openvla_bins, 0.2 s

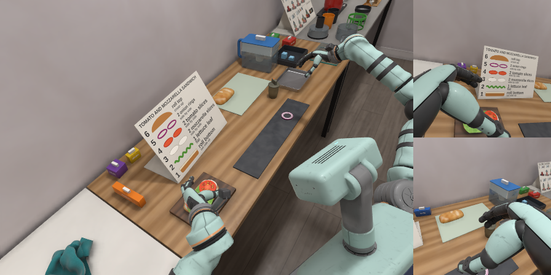R 389 -274 1075, -60 61 52, -7 -69 72, 68, tips 13 -1 104, 20 80 106, 5 80 105. L 2 127 705, 46 -21 87, 88 21 -42, 81, tips 13 10 103, 18 -89 104, 3 -89 105. Base. Camera 887, -9 -72 -69

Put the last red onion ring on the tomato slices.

128 136 141 129 128 120 215 128 128 128 128 128 128 128 128 128 128 128 128 128 128 128 255 128 128 128 128 128 128 128 128 128 128 128 128
